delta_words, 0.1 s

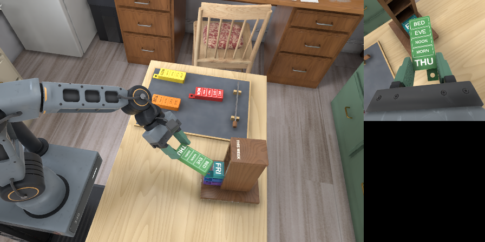R -1 670 359, 63 65 -43, -56 0 -83, 45. Base. Camera 809, 1 83 56, 100 -1 0

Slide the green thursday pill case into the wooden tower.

R right 6 up 5 near 13 ccw 10 close 6 B500500500
